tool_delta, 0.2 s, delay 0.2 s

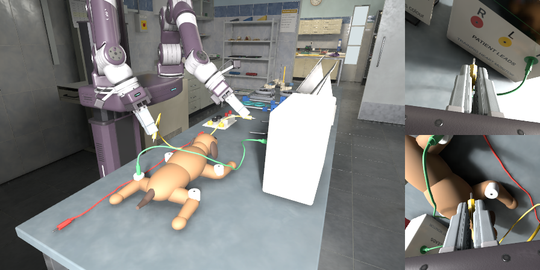R -152 253 693, 42 90 -4, -51 28 82, 11. L 135 229 781, 69 69 -24, -16 -18 -97, 10. Base. Camera 1257, 0 36 93, 100 0 0

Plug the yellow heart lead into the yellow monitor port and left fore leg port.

R468515536484474515489 L510540550485506531490 B500500500
